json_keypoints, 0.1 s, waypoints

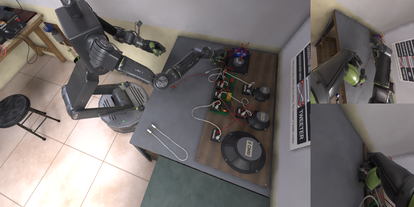R 681 -402 -1, 31 -38 -87, 93 33 19, 0, tips 15 36 105, 19 56 107, 7 45 63, -10 42 56, -22 42 51. L 358 -242 133, 20 -97 -11, -83 -23 51, 4, tips 17 -33 107, 18 -61 108, 7 -43 74, -10 -40 66, -21 -40 59. Base. Camera 21 -845 807, 16 44 -88, 86 -50 -9
{"right": {"points": [643.5, -356.6, 103.6, 671.7, -405.3, -2.9, 690.2, -398.8, 0.9], "thumb": [15.1, 36.4, 104.5], "index": [18.6, 56.3, 106.8], "middle": [6.6, 44.8, 62.7], "ring": [-9.6, 42.1, 55.9], "little": [-21.8, 41.8, 50.5]}, "left": {"points": [334.0, -124.9, 146.4, 348.1, -244.4, 138.8, 368.0, -238.8, 126.5], "thumb": [17.4, -33.2, 106.5], "index": [18.0, -61.1, 107.6], "middle": [6.6, -43.3, 73.7], "ring": [-9.6, -40.2, 65.6], "little": [-21.4, -39.5, 59.2]}, "base": [0.0, 0.0, 0.000]}

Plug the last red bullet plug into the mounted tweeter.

{"right": {"points": [582.0, -332.3, 127.3, 612.1, -372.4, 17.9, 628.8, -361.3, 20.2], "thumb": [18.2, 44.0, 102.0], "index": [20.6, 47.5, 103.5], "ring": [-10.6, 43.1, 55.9], "little": [-21.2, 40.9, 51.1]}, "left": {"points": [334.0, -124.9, 146.8, 348.2, -244.4, 138.7, 367.9, -238.8, 126.5], "thumb": [17.3, -32.6, 106.4], "index": [18.0, -60.9, 107.6], "middle": [6.6, -43.7, 73.1], "little": [-20.5, -39.4, 58.0]}, "base": [0.2, -0.2, 0.001]}
